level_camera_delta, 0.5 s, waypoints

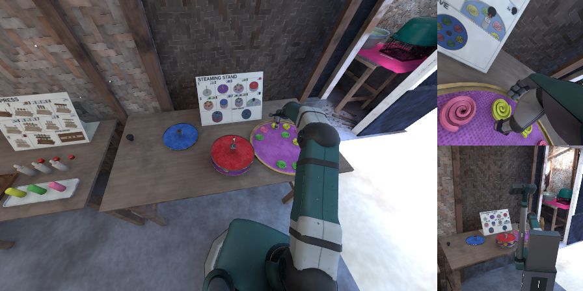R 376 675 695, 0 100 -1, 24 1 97, 61, tips 15 9 125, 21 85 125, 5 84 126. Base. Head 24 53. Camera 708, 0 80 60, 100 0 0

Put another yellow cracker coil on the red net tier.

R498513496500500500500t500500500i500500500m500501500 B500500500
